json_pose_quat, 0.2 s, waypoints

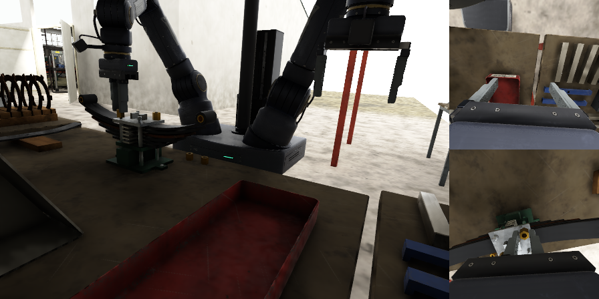R 450 -121 155, 1 0 -100, -14 -99 0, 22. L 377 423 234, 0 0 -100, 0 100 0, 110. Base. Camera 914 484 258, -82 -49 -28, -53 85 5
{"right": {"position": [0.450, -0.121, 0.155], "rotation": [0.001, 0.998, -0.069, 0.003], "gripper": 0.022}, "left": {"position": [0.377, 0.423, 0.234], "rotation": [0.001, 0.000, -1.000, 0.001], "gripper": 0.110}, "base": [0.000, 0.000, 0.000]}

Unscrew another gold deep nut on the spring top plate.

{"right": {"position": [0.449, -0.120, 0.155], "rotation": [0.000, 0.997, -0.071, 0.002], "gripper": 0.033}, "left": {"position": [0.376, 0.423, 0.234]}}
